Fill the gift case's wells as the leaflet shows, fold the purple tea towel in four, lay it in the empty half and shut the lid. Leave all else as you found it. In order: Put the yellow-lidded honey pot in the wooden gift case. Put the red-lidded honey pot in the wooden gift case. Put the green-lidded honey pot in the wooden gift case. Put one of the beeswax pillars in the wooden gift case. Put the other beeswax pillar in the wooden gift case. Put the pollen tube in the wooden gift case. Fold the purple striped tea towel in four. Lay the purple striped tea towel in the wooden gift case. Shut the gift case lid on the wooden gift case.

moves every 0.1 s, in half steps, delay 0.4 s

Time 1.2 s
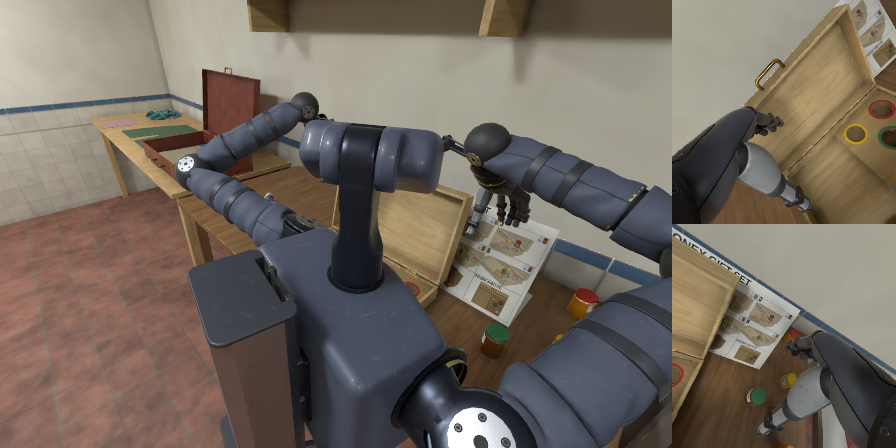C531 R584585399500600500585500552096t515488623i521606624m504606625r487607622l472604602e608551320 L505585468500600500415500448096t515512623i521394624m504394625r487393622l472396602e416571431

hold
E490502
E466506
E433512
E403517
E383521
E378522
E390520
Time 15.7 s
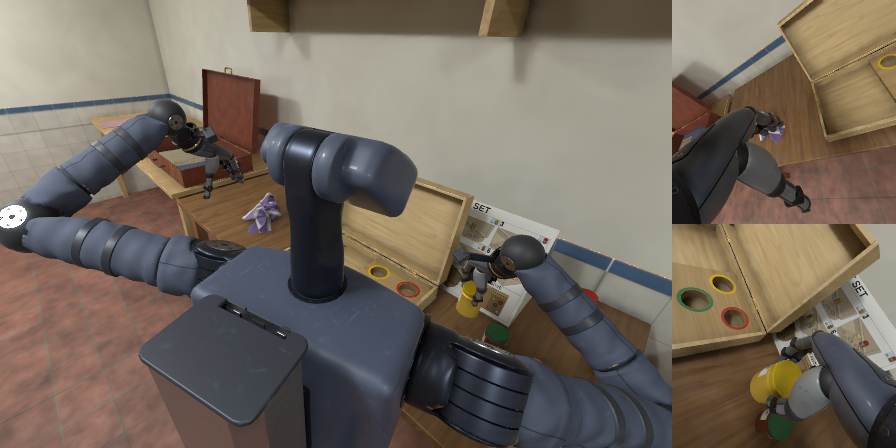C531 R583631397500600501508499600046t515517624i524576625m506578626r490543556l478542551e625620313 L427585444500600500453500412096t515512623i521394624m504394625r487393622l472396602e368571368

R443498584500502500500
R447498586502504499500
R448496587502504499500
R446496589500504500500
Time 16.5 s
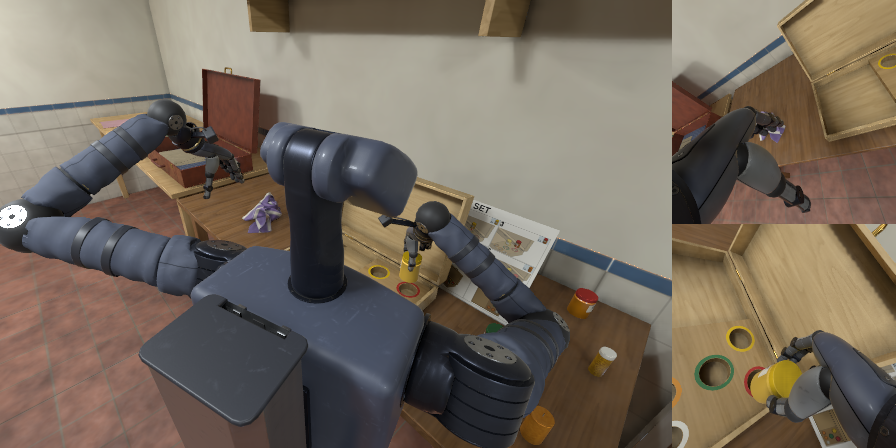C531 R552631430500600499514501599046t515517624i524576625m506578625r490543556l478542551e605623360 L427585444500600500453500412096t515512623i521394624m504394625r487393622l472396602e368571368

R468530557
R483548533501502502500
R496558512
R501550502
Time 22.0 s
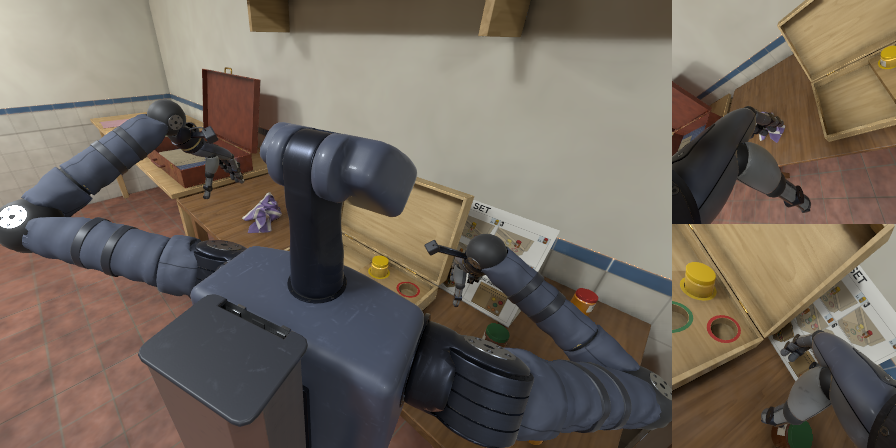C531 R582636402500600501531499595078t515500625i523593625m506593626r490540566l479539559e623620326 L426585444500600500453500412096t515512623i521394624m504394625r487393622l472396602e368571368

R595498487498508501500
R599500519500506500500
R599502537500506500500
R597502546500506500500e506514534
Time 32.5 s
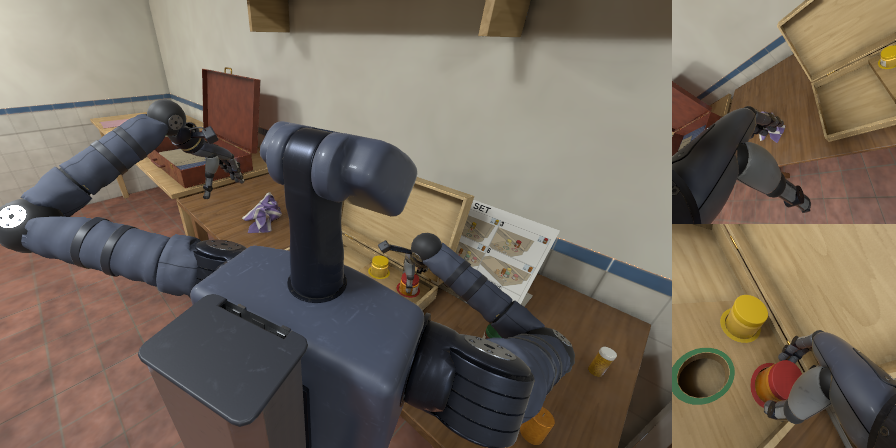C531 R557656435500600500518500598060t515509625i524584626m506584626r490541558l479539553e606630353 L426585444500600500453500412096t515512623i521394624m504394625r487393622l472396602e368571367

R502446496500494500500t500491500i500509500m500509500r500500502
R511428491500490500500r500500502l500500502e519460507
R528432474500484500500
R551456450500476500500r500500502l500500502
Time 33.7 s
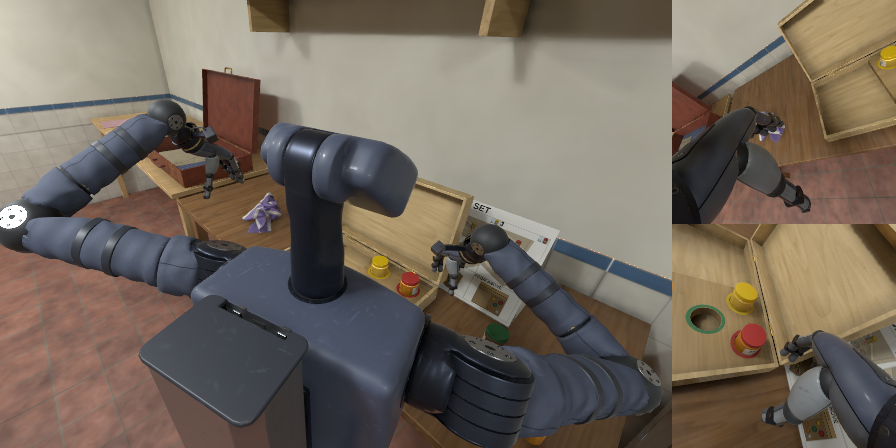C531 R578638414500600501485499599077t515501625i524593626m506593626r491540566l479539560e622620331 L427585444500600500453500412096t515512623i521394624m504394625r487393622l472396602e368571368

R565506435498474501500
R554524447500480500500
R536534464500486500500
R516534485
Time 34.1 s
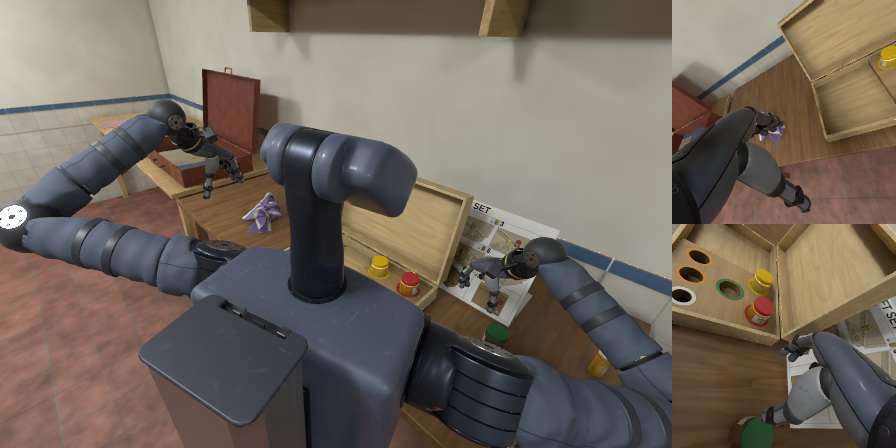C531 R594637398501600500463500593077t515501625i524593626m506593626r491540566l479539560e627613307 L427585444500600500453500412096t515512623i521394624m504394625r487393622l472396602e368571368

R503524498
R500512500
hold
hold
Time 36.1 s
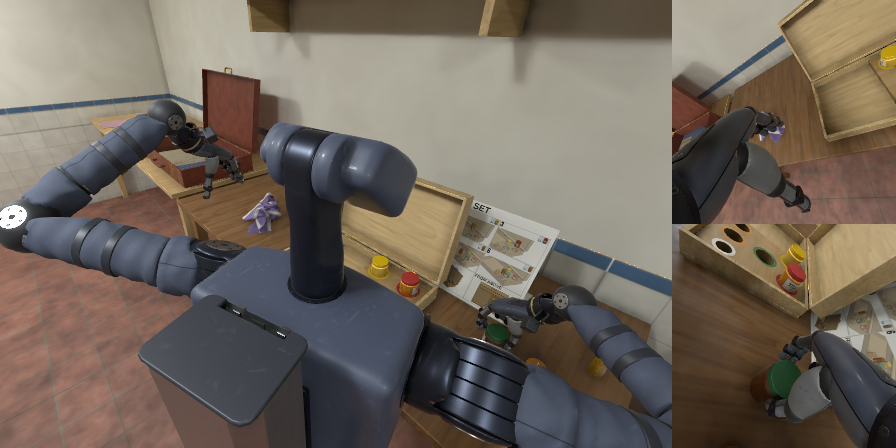C531 R604658387500600500450500587052t515515625i524584626m506580625r490540565l479539558e625610289 L426585444500600500453500412096t515512623i521394624m504394625r487393622l472396602e368571368

Rt502532491i499488498m500484495r500500497
R498496501t502533490i499485497m500480494r500500497l501501497
R498478501t501531491r500500497e503488501
R500456500t501530492i499486498m500480495r500500497l500500498
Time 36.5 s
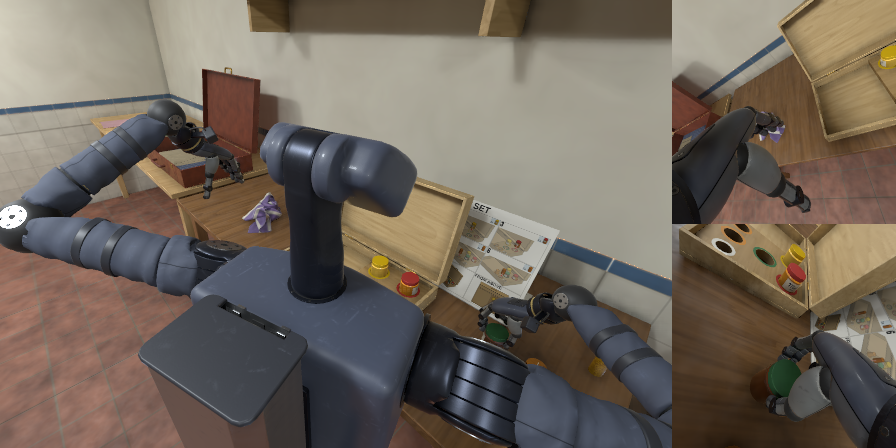C531 R604658387500600500450500587047t516517625i523579625m506580625r490540565l478539558e625610289 L426585444500600500453500412096t515512623i521394624m504394625r487393622l472396602e368571368

R500430500t501528492i499488498m499482495r500500497l500500498
R497410502t501526493i499489498m499484496l500500498
R485404510500504500500t501523495i499491499m500485497r500501497l500501498
R467414522498506501500t501521495i499492499l500501498
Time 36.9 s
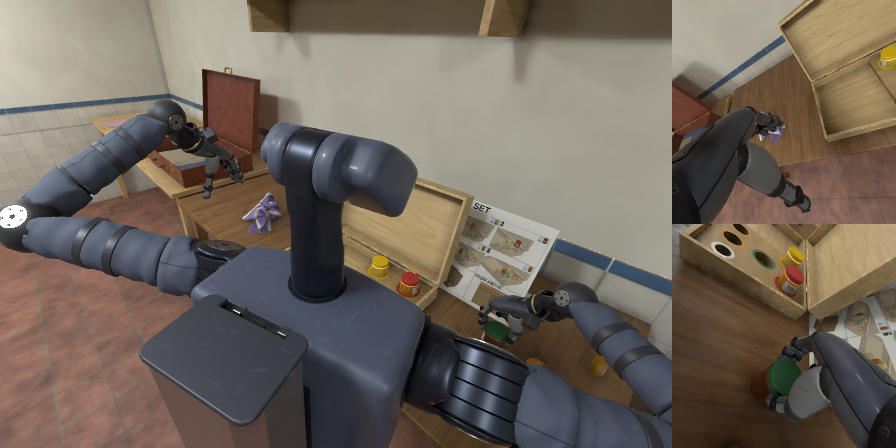C531 R604655387500600500450500587046t516518624i524578625m506579625r490540561l479540555e625609289 L427585444500600500453500412096t515512623i521394624m504394625r487393622l472396602e368571368

R441444537497512499500m500486497
R421476550500518500500t500520496i499493499r500501499l500501499
R412494556500518500500
R411498557500518500500t500521496i499492499m500485496r500501499
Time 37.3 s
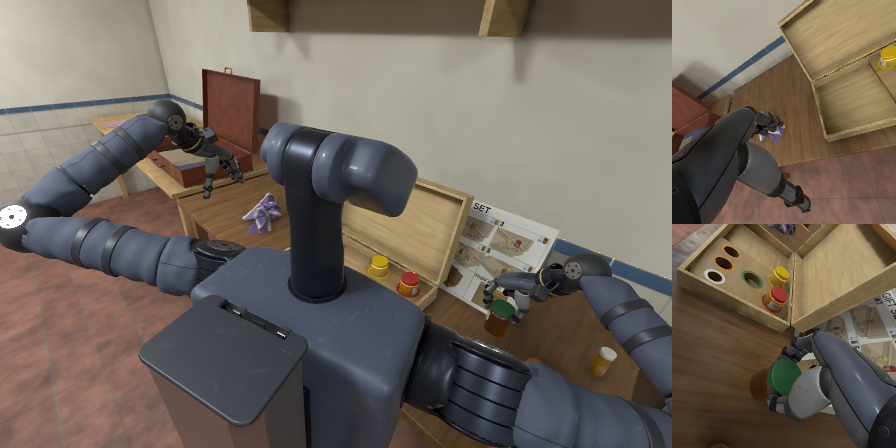C531 R602636389500600500452500588046t516518624i524578625m506579626r490540558l478540552e626606291 L427585444500600500453500412096t515512623i521394624m504394625r487393622l472396602e368571368

R411498557502520499500t501522495r499501499
R409498555502520499500t501523495i499491499
R409498555501518502500t501524495r500501499
R411498557501518502500m500484496e463506611
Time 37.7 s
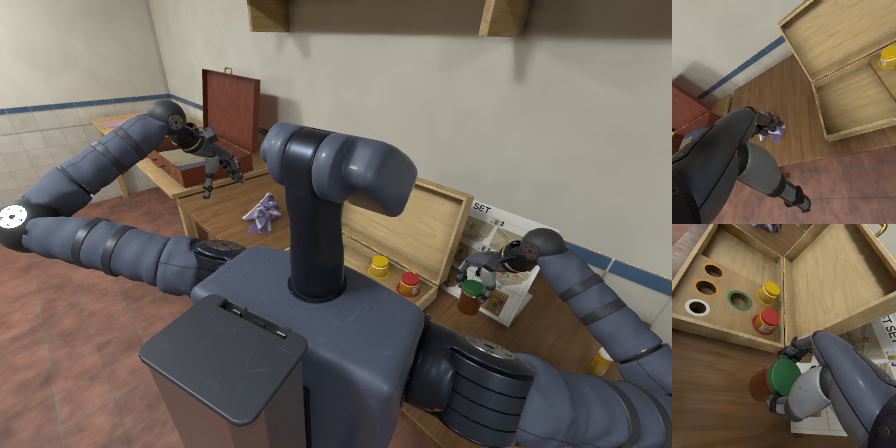C531 R584631400500600499463501593046t515517624i524578625m506579626r490541557l478542551e627612309 L427585444500600500453500412096t515512623i521394624m504394625r487393622l472396602e368571368

R412498556500520500500e456502608
R411498554500520500500e445498609
R409498555502518499500
R413502553502518499500
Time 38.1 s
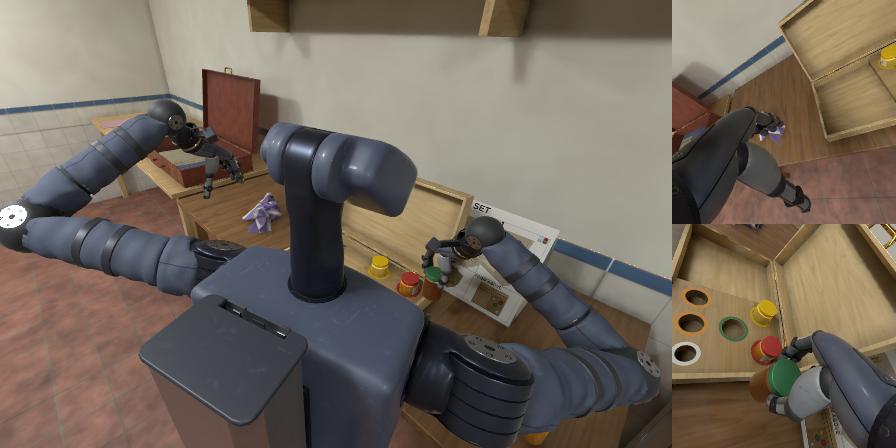C531 R564631412500600500477500597046t515517624i524578625m506579626r490542556l478542551e622617334 L427585444500600500453500412096t515512623i521394624m504394625r487393622l472396602e368571368

R424514545500516500500
R442528536500512500500
R467546519503508501500
R487558506
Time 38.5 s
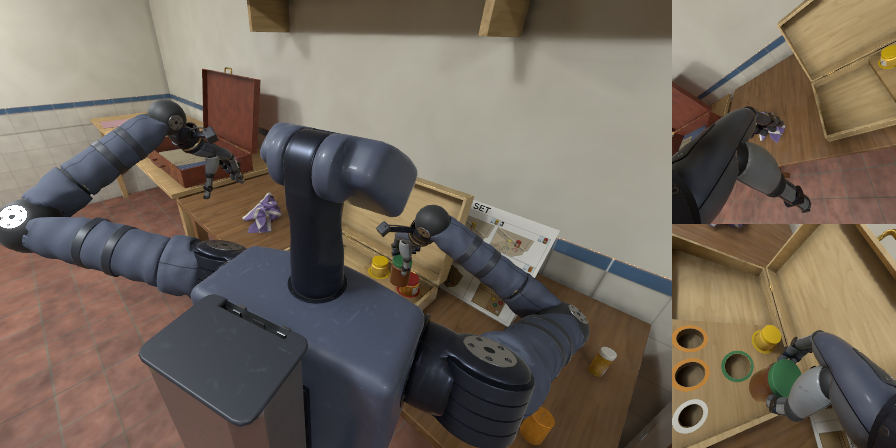C531 R544632425500600500492501600046t515517624i524578625m506579626r490543556l478542551e610617358 L426585444500600500453500412096t515512623i521394624m504394625r487393622l472396602e368571368

R498550501
R502534499500500500500
R500518500
hold
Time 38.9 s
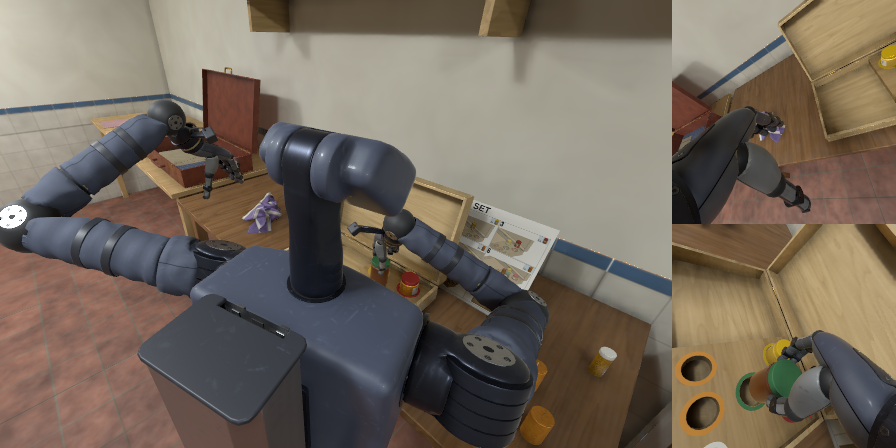C531 R534638431500600499500501600046t515517624i524578625m506579626r490543556l478542551e599619369 L426585444500600500453500412096t515512623i521394624m504394625r487393622l472396602e368571368

hold
hold
hold
hold
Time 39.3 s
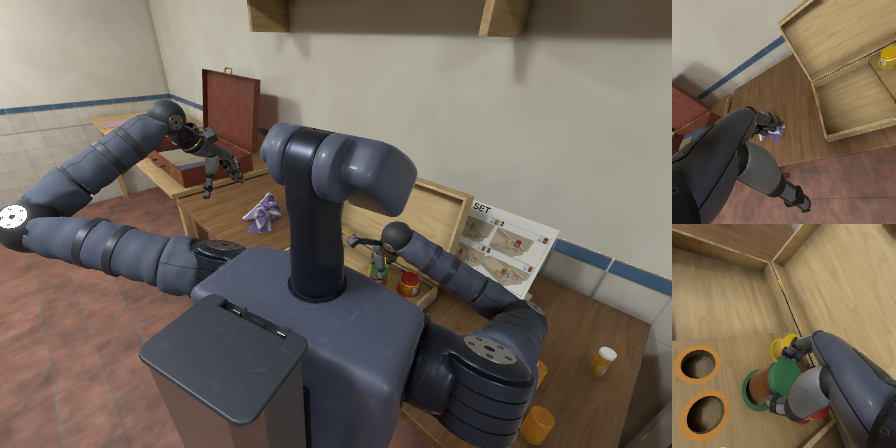C531 R533647432500600500500500600046t515517624i524578625m506579626r490543556l478542551e599624366 L426585444500600500453500412096t515512623i521394624m504394625r487393622l472396602e368571368

R502508496
R506518494
R504526495
R502528499
R500528500
R499524498
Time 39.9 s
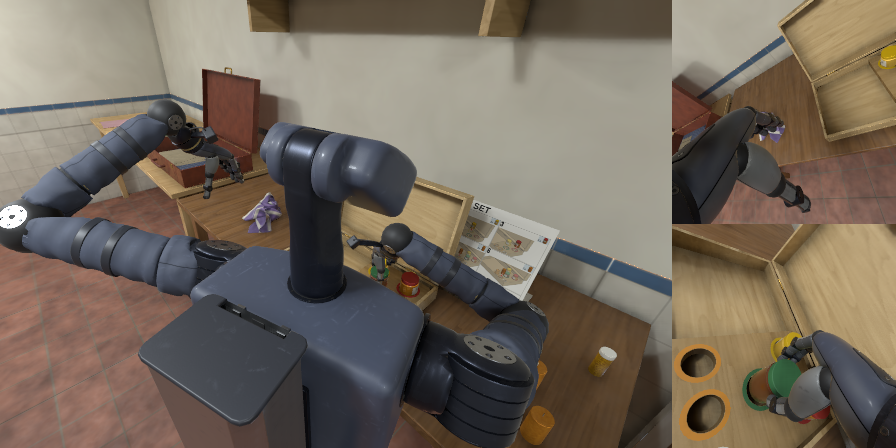C531 R534648431500600500500500600046t515517624i524577625m506579626r490543556l478542551e599625366 L426585444500600500453500412096t515512623i521394624m504394625r487393622l472396602e368571368

R499512498
hold
hold
R500500500t500512498i500496500m500492498
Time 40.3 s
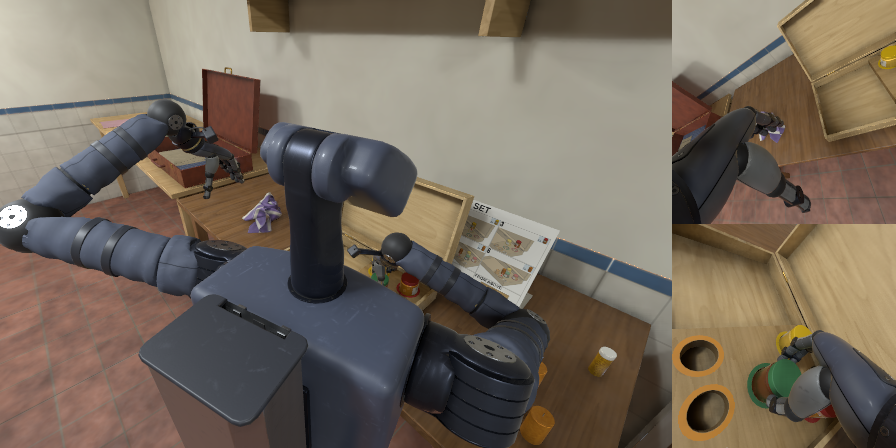C531 R534655431500600500500500600046t515517624i524577625m506579626r490543556l478542551e599628363 L426585444500600500453500412096t515512623i521394624m504394625r487393622l472396602e368571368

Rt500499500i500499500m500499500
Rt500499500i500502500m500501500
Rt500498500i500503500m500503500
Rt500498500i500504500m500504500
Rt500494500i500505500m500505500r500499502l500499501
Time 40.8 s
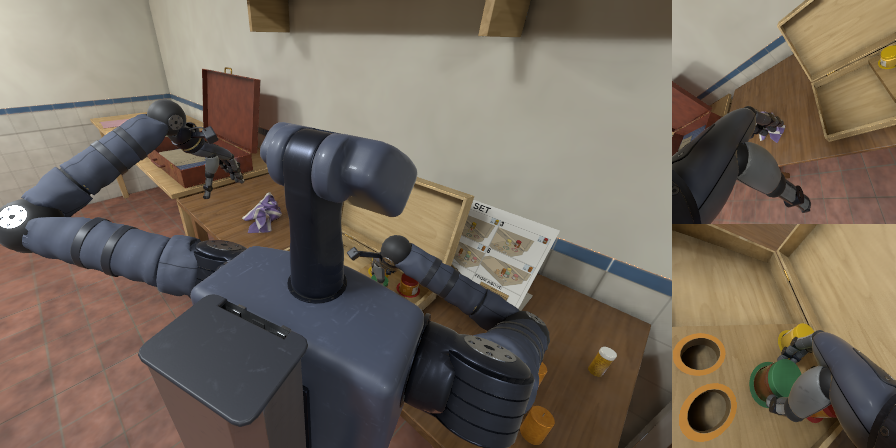C531 R534656431500600500500500600046t515517624i524578625m506579626r490543556l478542551e599629363 L426585444500600500453500412096t515512623i521394624m504394625r487393622l472396602e368571368

Rt500495500i500503500m500503500r500498506l500499503
Rt500497500m500501500r500499505
Rr500499503l501498506
Rr500500502l500500503
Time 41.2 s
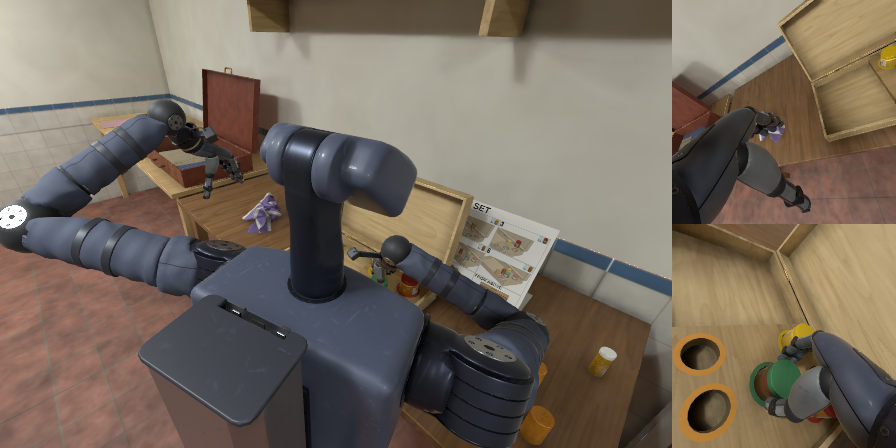C531 R534656431500600500500500600053t516514625i524581626m506582626r490543556l478542551e599629363 L426585444500600500453500412096t515512623i521394624m504394625r487393622l472396602e368571368

Rr500500502l500501503
Rt500501500r500500502l500500502
R500488500500498500500r500500502l500500501e505486504
R500468500500496500500r500500502l501500501
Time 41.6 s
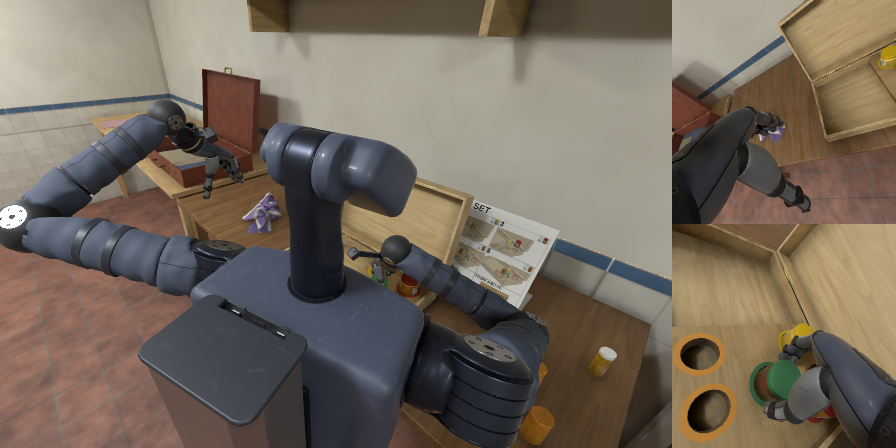C531 R534656431500600500500500600060t515509625i524583626m506584626r490541561l478540555e599629363 L426585444500600500453500412096t515512623i521394624m504394625r487393622l472396602e368571368

R507444496500492500500t500497500i500504500m500503500r500500502l501500501
R517424486500486500500
R538432470500478500500r500499502l500499501
R561462450498470501500
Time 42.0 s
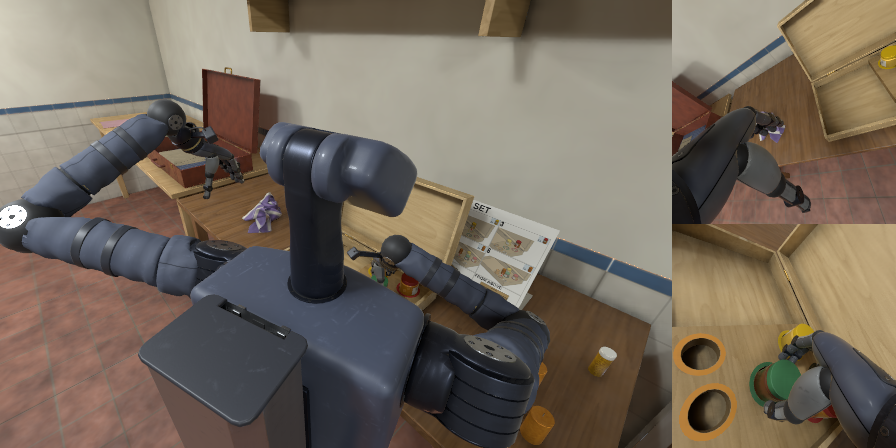C531 R534655431500600500499500600059t515510625i524583626m506584626r490541563l478540558e600628363 L426585444500600500453500412096t515512623i521394624m504394625r487393622l472396602e368571368

R579484438498466501500
R585494432500464500500
R583498433500462500500
R581498434498462501500
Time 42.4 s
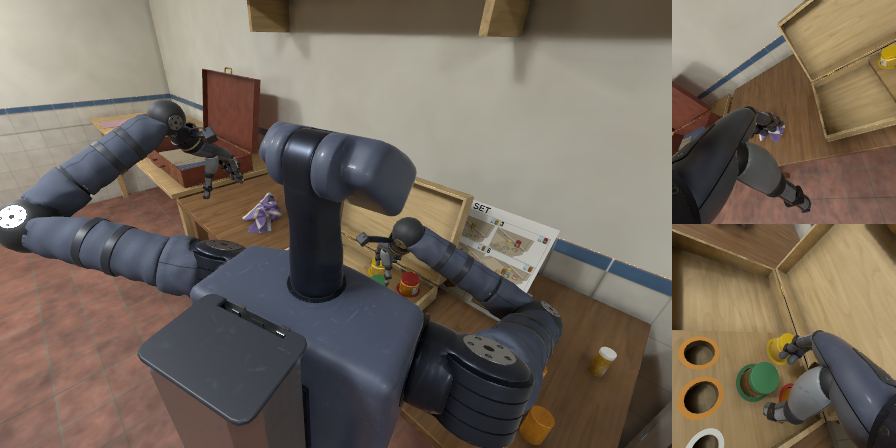C531 R538641428501600500488500599065t515507625i524587626m506587626r490540565l479540559e605621362 L426585444500600500453500412096t515512623i521394624m504394625r487393622l472396602e368571367

R583498433498464501500
R586498434498464501500
R584498435498464501500
R584500435500464500500
